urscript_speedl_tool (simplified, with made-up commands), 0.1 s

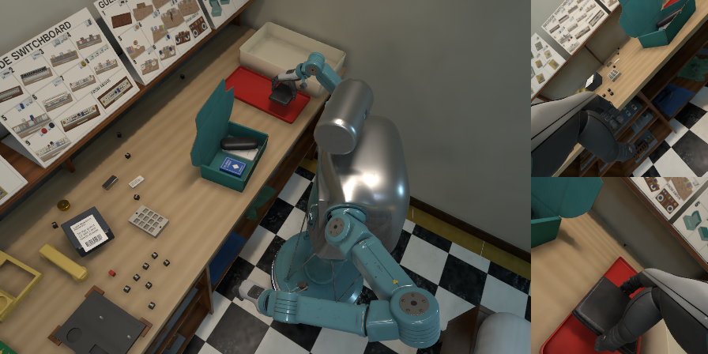R 171 1107 1246, 0 100 0, -86 0 50, 86, tips 15 -3 125, 21 98 126, 4 97 125. L 47 1080 331, 0 100 0, 82 0 -57, 40, tips 15 -19 124, 21 -74 125, 4 -74 125. Base. Camera 2017, 7 81 58, 100 -8 0

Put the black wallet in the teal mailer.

right: speedl(in_tool([0.033, 0.015, -0.006, 0.00, 0.00, -0.39]), a=5)
right: rq_move(69)
right: set_thumb([0.004, 0.013, 0.000])
right: set_index([0.003, -0.011, 0.005])
right: set_middle([0.000, 0.000, 0.000])
left: speedl(in_tool([0.000, 0.000, 0.000, 0.00, 0.00, 0.00]), a=5)
left: rq_move(149)
left: set_thumb([0.000, 0.000, 0.000])
left: set_index([0.000, 0.000, 0.000])
left: set_middle([0.000, 0.000, 0.000])
set_base([0.000, 0.000, 0.00])
